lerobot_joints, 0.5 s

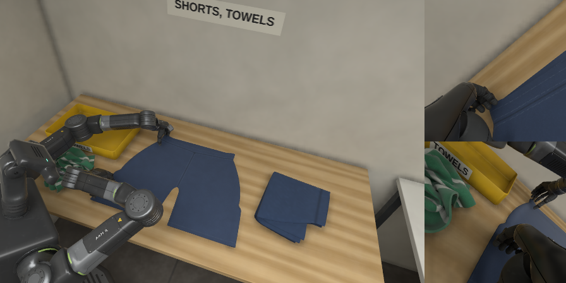R joints 126 6 -89 125 69 -80 90, 362 108 34, 0 0 -100, 83 56 0, 66, tips 15 6 124, 21 87 125, 4 88 125, -12 88 122, -28 90 109. L joints 111 25 -82 63 54 -85 68, 745 214 34, 0 0 -100, -86 -51 0, 66, tips 15 -6 125, 21 -88 126, 4 -87 125, -12 -88 121, -27 -90 109. Torso joints 106. Base. Camera 230 -693 1010, 50 53 -69, 77 -63 8
{"right_j1.pos": 126.1, "right_j2.pos": 6.1, "right_j3.pos": -89.2, "right_j4.pos": 125.2, "right_j5.pos": 69.4, "right_j6.pos": -79.7, "right_j7.pos": 90.0, "right_grip.pos": 69, "right_thumb_x.pos": 15.1, "right_thumb_y.pos": 6.3, "right_thumb_z.pos": 124.2, "right_index_x.pos": 20.9, "right_index_y.pos": 87.3, "right_index_z.pos": 125.3, "right_middle_x.pos": 4.2, "right_middle_y.pos": 87.6, "right_middle_z.pos": 125.2, "right_ring_x.pos": -12.3, "right_ring_y.pos": 87.9, "right_ring_z.pos": 121.6, "right_little_x.pos": -28.0, "right_little_y.pos": 89.5, "right_little_z.pos": 109.2, "left_j1.pos": 110.5, "left_j2.pos": 24.7, "left_j3.pos": -82.5, "left_j4.pos": 63.0, "left_j5.pos": 54.3, "left_j6.pos": -85.5, "left_j7.pos": 67.9, "left_grip.pos": 69, "left_thumb_x.pos": 15.3, "left_thumb_y.pos": -6.1, "left_thumb_z.pos": 124.7, "left_index_x.pos": 20.9, "left_index_y.pos": -87.5, "left_index_z.pos": 125.7, "left_middle_x.pos": 3.9, "left_middle_y.pos": -87.3, "left_middle_z.pos": 125.2, "left_ring_x.pos": -12.2, "left_ring_y.pos": -87.7, "left_ring_z.pos": 121.5, "left_little_x.pos": -27.3, "left_little_y.pos": -89.6, "left_little_z.pos": 108.7, "t1.pos": 105.7, "forward.pos": 0.0, "left.pos": 0.0, "turn_left.pos": 0.0}

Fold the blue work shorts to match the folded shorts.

{"right_j1.pos": 124.1, "right_j2.pos": 5.5, "right_j3.pos": -91.6, "right_j4.pos": 125.6, "right_j5.pos": 66.0, "right_j6.pos": -79.2, "right_j7.pos": 91.4, "right_grip.pos": 69, "right_thumb_x.pos": 15.3, "right_thumb_y.pos": 6.3, "right_thumb_z.pos": 124.0, "right_index_x.pos": 20.8, "right_index_y.pos": 87.5, "right_index_z.pos": 125.3, "right_middle_x.pos": 4.2, "right_middle_y.pos": 88.2, "right_middle_z.pos": 125.3, "right_ring_x.pos": -12.3, "right_ring_y.pos": 88.2, "right_ring_z.pos": 121.6, "right_little_x.pos": -28.0, "right_little_y.pos": 89.5, "right_little_z.pos": 109.4, "left_j1.pos": 109.1, "left_j2.pos": 25.3, "left_j3.pos": -83.4, "left_j4.pos": 64.4, "left_j5.pos": 53.7, "left_j6.pos": -84.4, "left_j7.pos": 69.6, "left_grip.pos": 70, "left_thumb_x.pos": 15.4, "left_thumb_y.pos": -5.5, "left_thumb_z.pos": 124.7, "left_index_x.pos": 21.5, "left_index_y.pos": -87.6, "left_index_z.pos": 125.7, "left_middle_x.pos": 3.2, "left_middle_y.pos": -87.2, "left_middle_z.pos": 125.2, "left_ring_x.pos": -12.2, "left_ring_y.pos": -87.5, "left_ring_z.pos": 121.5, "left_little_x.pos": -27.3, "left_little_y.pos": -90.4, "left_little_z.pos": 109.0, "t1.pos": 105.9, "forward.pos": 0.0, "left.pos": -0.1, "turn_left.pos": 0.0}
